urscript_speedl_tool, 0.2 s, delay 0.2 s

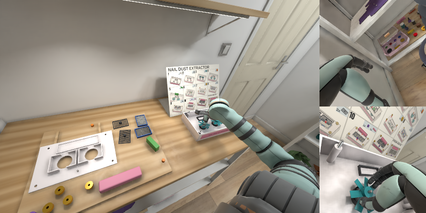R 311 476 472, 0 100 0, 41 0 91, 30, tips 13 18 104, 18 61 105, 3 61 105. L -257 856 -302, 0 100 0, 59 0 -80, 81, tips 13 10 103, 18 -89 104, 3 -89 105. Base. Head -37 31. Camera 1325, 7 63 77, 99 -11 0

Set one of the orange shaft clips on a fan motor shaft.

speedl(in_tool([0.000, -0.001, -0.091, 0.00, 0.00, 0.00]), a=5) # right
rq_move(160) # right
set_thumb([0.000, 0.000, 0.000]) # right
set_index([0.000, 0.000, 0.000]) # right
set_middle([0.000, 0.000, 0.000]) # right
speedl(in_tool([0.000, 0.000, 0.000, 0.00, 0.00, 0.00]), a=5) # left
rq_move(0) # left
set_thumb([0.000, 0.000, 0.000]) # left
set_index([0.000, 0.000, 0.000]) # left
set_middle([0.000, 0.000, 0.000]) # left
set_base([0.000, 0.000, 0.00])
set_head([0.00, 0.00])
